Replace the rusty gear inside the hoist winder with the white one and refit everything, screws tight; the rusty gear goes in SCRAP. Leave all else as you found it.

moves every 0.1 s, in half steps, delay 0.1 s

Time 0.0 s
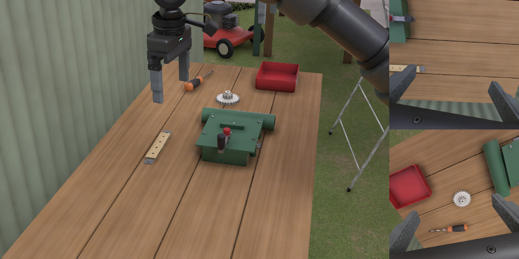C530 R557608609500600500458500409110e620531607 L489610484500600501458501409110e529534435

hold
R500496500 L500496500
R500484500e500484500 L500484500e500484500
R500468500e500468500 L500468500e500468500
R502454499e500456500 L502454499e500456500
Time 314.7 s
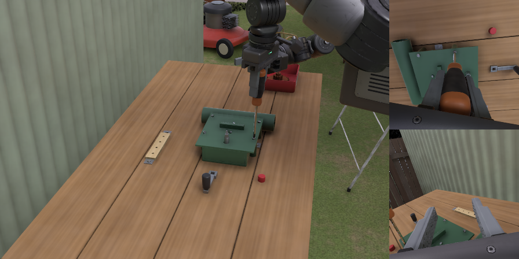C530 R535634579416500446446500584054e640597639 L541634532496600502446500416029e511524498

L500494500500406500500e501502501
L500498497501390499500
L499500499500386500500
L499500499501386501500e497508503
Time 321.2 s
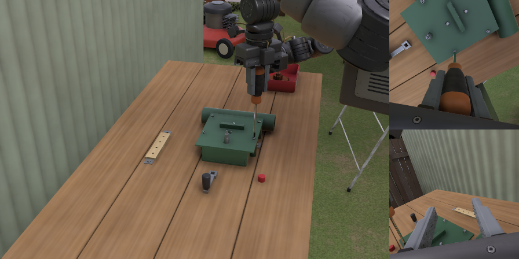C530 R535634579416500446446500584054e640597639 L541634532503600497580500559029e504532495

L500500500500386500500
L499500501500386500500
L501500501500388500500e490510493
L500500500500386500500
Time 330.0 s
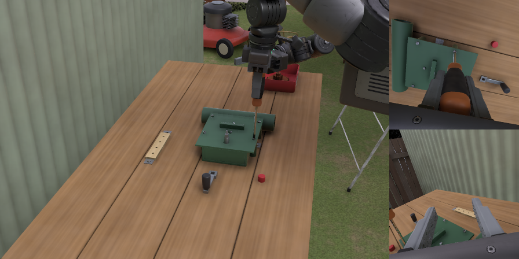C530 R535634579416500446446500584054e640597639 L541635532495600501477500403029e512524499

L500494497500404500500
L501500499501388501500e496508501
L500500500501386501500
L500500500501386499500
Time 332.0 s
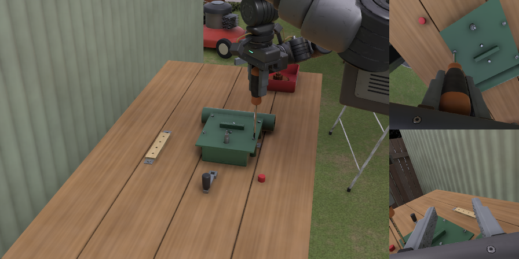C530 R535634579416500446446500584054e640597639 L542634532503600502448500585029e500537493

L499502501500394500500e501504504
L500508500500432500500
L500512500500474500500
hold
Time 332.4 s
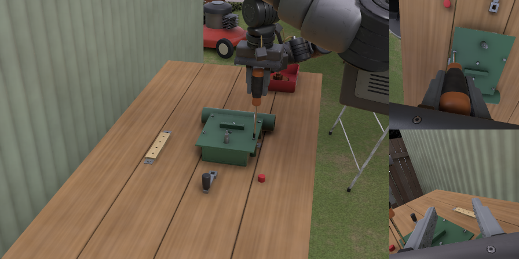C530 R535634579416500446446500584054e640597639 L542635532501600504405500531029e500538493

hold
hold
L501504499500540500500
L501504499500582500500
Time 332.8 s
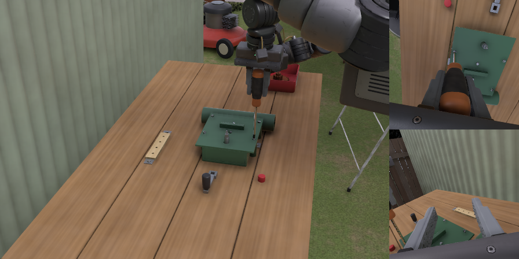C530 R535634579416500446446500584054e640597639 L542635532501600504405500532029e500539493

L501504499499600499500
L500504500499602499500e503494500
L501504499500602500500
L501504499500602500500
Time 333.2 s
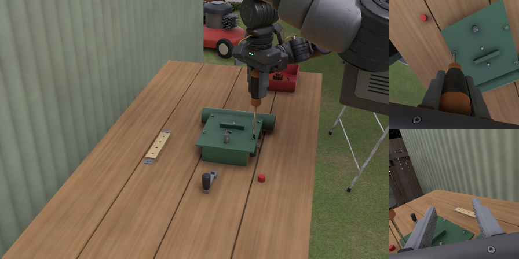C530 R535634579416500446446500584054e640597639 L542635532504600502449500586029e500538493

L501504499500602500500
L500504500499602499500e507492507
L499504499499602499500
L500504497500602500500
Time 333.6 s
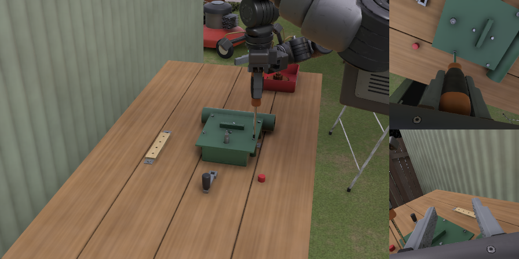C530 R535634579416500446446500584054e640597639 L542635532504600499519500598029e502536494

L501504499501602499500e511488508
L500504500500602500500
L500504500499604499500
L500504500499596499500
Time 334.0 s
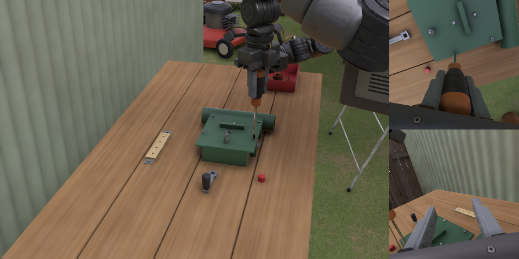C530 R535634579416500446446500584054e640597639 L542635532502600496580501560029e504533496

L500504500501564499500
hold
hold
hold
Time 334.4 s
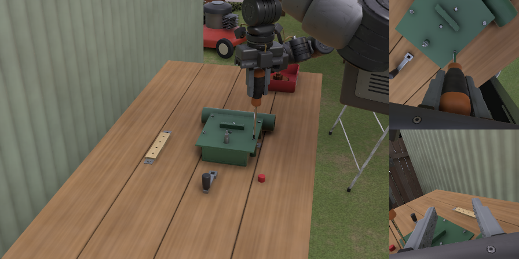C530 R536634579416500446446500584054e640597639 L541635532501600496596501528029e506532497

L501504501499532499500e507492504
L500504500499560499500
L501504499501574499500
L501504499501570499500
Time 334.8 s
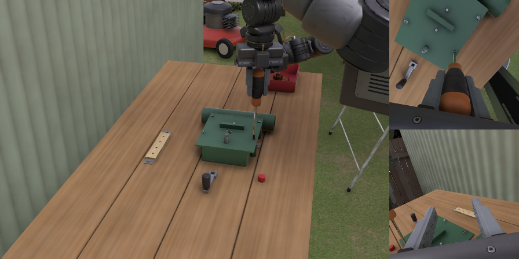C530 R535634579416500446446500584054e640597639 L541635532500600495600500509029e507530498

L501504499499548499500
L501504501
hold
hold
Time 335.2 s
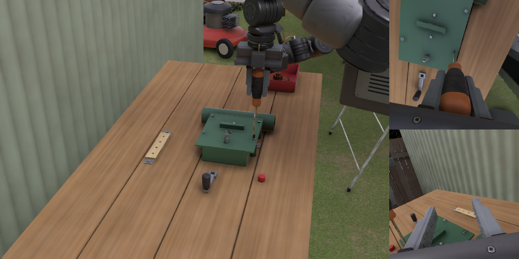C530 R535634579416500446446500584054e640597639 L541635532499600495597500477029e508529498

L501504499501532499500
L501504499501552499500
L501504499500532497500e504496501
L500502500500498497500
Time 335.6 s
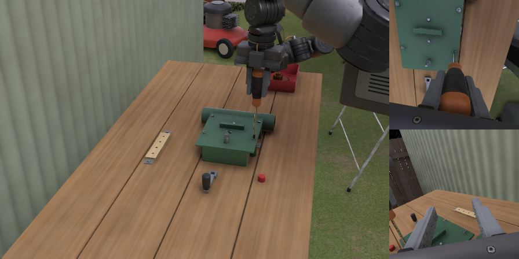C530 R535634579416500446446500584054e640597639 L541635532497600496591501459029e509529499

L503498500500486497500
L503490500499486499500
L503476500500488500500
L500468500501484499500
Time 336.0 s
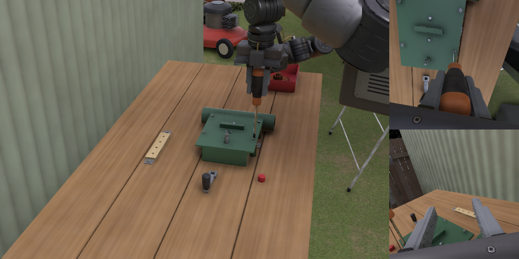C530 R535634579416500446446500584054e640597639 L541634532498600496594500467029e509528499

L493478502501466499500
L484492502500446500500
L476498505500422500500
L472498509500404500500e480510483
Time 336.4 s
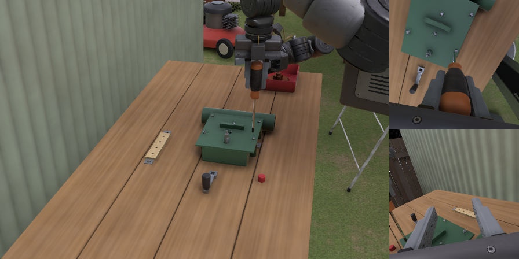C530 R535634579416500446446500584054e640597639 L539630532500600496600500497029e507526495

L469498509500396500500e478512482
L469498509500392500500e478512479
L469498509501392501500
L469498509501392501500
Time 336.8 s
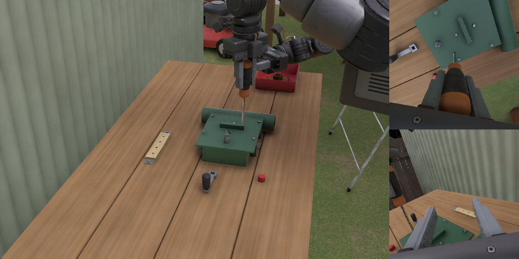C530 R535634579416500446446500584054e640597639 L534630534503600497580500560029e503529491

L469498509500392500500
L469498509500394500500
L469498509500392500500e484514485
L469498509500390500500
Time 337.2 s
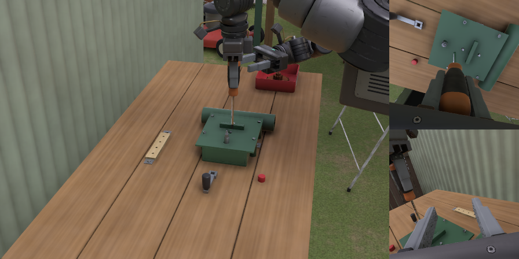C530 R535634579416500446446500584054e640597639 L527630536504600499514500599029e498533487

L469496509500392500500
L469498509501392501500
L468498510501390501500e489516489
L468498510500392500500e491512492
